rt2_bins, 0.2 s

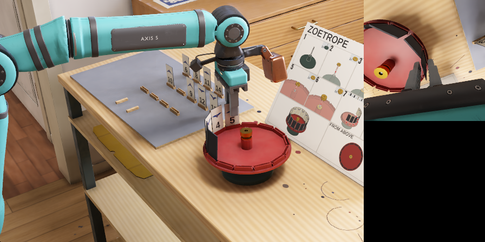R 761 -118 126, 0 0 -100, 12 99 0, 16. Camera 178 -1332 888, 30 81 -51, 92 -39 -8

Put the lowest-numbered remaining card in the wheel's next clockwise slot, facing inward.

0 127 128 143 128 128 128 217
